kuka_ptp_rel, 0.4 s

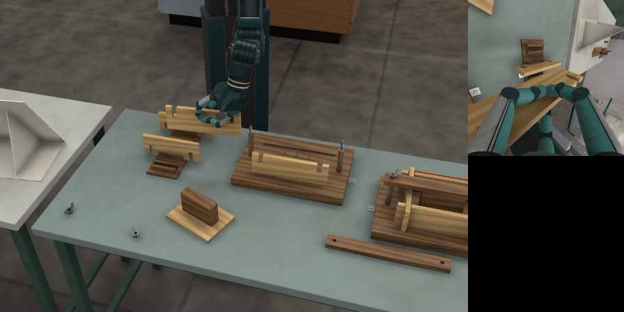R joints 21 21 99 -12 -104 120, 412 -259 192, -40 -58 -71, -74 -25 63, 5, tips 0 -7 148, 6 4 148, -16 9 153. Torso joints 770. Base. Camera 1702 -528 1133, -74 21 -64, 29 96 -3

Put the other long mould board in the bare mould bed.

PTP_REL {A1 -15.28, A2 -1.47, A3 7.10, A4 -8.33, A5 -4.44, A6 10.01}
GRIP(14.8)
